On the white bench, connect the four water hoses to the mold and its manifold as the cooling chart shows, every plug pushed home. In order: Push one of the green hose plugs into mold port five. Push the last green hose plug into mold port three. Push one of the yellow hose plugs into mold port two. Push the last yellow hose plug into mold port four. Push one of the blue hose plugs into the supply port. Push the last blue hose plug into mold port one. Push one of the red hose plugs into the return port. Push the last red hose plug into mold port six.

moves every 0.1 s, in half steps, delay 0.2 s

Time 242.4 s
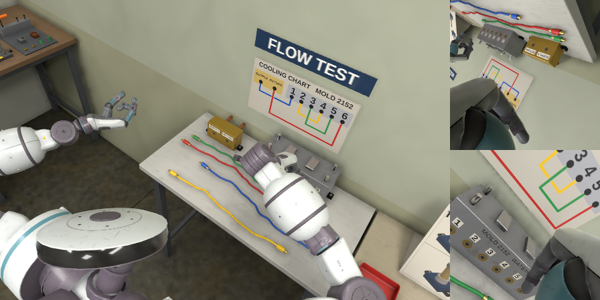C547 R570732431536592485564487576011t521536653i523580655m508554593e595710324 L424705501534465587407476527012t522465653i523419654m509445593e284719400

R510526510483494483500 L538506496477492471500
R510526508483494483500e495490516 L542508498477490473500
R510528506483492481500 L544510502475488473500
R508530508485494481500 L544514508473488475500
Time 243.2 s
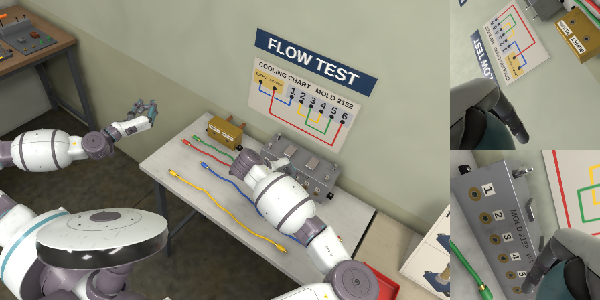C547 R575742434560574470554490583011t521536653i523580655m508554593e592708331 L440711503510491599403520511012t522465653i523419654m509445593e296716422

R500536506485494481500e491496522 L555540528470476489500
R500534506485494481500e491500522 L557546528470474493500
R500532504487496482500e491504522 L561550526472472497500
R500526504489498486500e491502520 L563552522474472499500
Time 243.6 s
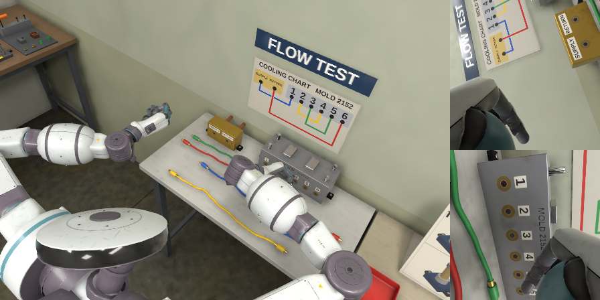C547 R576750435573558464549492587011t521536653i523580655m508554593e590708338 L452722509491516598405529487012t522465653i523419654m509445593e317712446

R500520502492498490500 L565556517474470501500
R500514502496498494500 L567558511474470501500
R500510500498498496500 L570562503474470503500
L570564497476468505500e642500556
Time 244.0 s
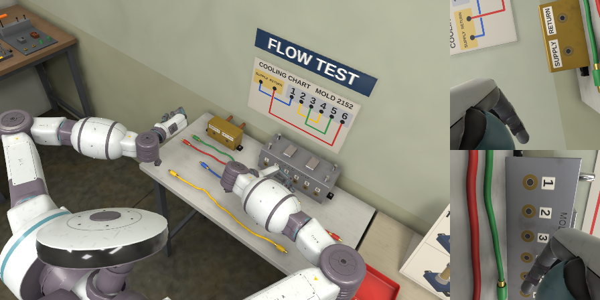C547 R576754435578549462547494588011t521536653i523580655m508554593e588709342 L465735513471534589411524462012t522465653i523419654m509445593e343711463

L568564489478470507500e640500544
L563560481478472509500e633496533
L551548480482476507500e611498522
L537536482488484504500
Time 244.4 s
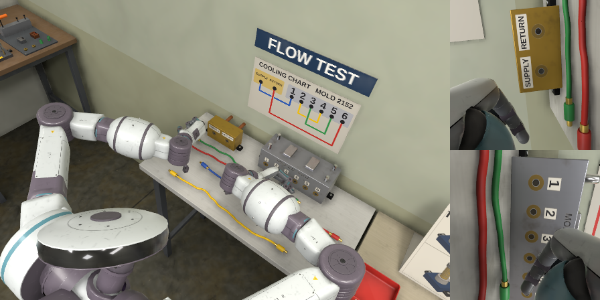C547 R576754435579548462547494588011t521536653i523580655m508554593e588709342 L478749510450546574421512440012t522465653i523419654m509445593e372711473

L522520491492492502500
L508508498
L500500500500498500500
hold
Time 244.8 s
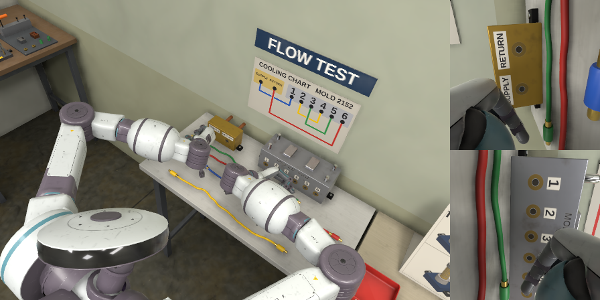C547 R576755435579548462547494588011t521536653i523580655m508554593e588709342 L483755507443549567426506433012t522465653i523419654m509445593e383712474

hold
R508504504 L508506508
R520510509 L519512515
R527520513 L523522521
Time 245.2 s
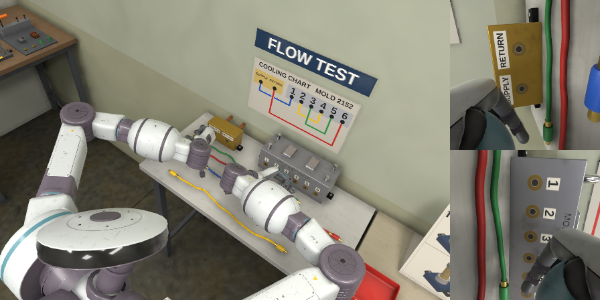C547 R576755435579548462547494588011t521536653i523580655m508554593e588709342 L483755507443548566427506432012t522465653i523419654m509445593e383712474

R524528511 L525530521
R516530507 L517532513
R506526504e500508502 L506528506e506506500
R500520500e496504506 L500522500500502500500
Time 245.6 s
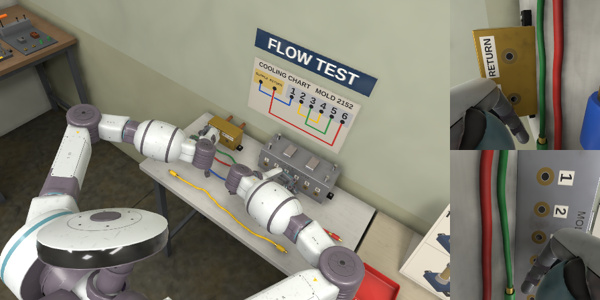C547 R582760438578549461547494588011t521536653i523580655m508554593e589712341 L488761512443548566427506432012t522465653i523419654m509445593e388715475

R498516500500500500500 L500518500
R500514500 L500514500
R500506500 L500506500
Lt501500500
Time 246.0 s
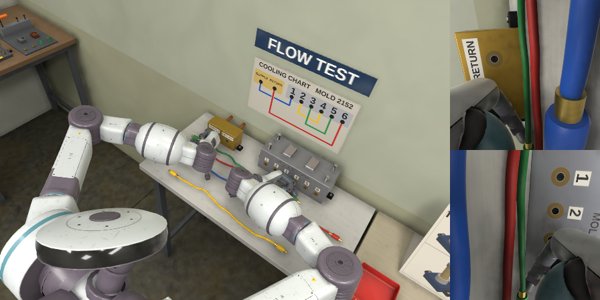C547 R581764438579548461547494588011t520536653i523580655m508554593e588713342 L488765512443548567426506433013t521465653i523419654m509445593e389716475

hold
Rt502500500 Lt501499500i499498500
R500504500t502504500i500497500 L500504500t501496500i500502500
R500506500t502505500i501496500 L502506500t501495500i500503500
